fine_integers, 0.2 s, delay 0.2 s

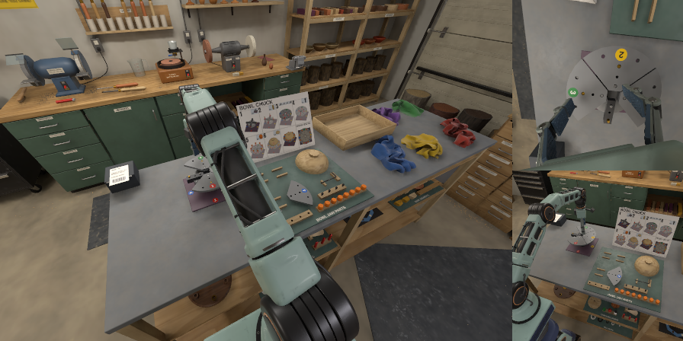R 711 7 149, 1 1 -100, -93 -37 -1, 107. Base. Camera -5 100 716, 66 -31 -68, -43 -90 0
71119,727,14875,-25926,17542,-62,10662,0,0,0

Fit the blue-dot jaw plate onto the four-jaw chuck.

64026,-8074,14776,-28477,13178,-61,10662,1,-3,-1
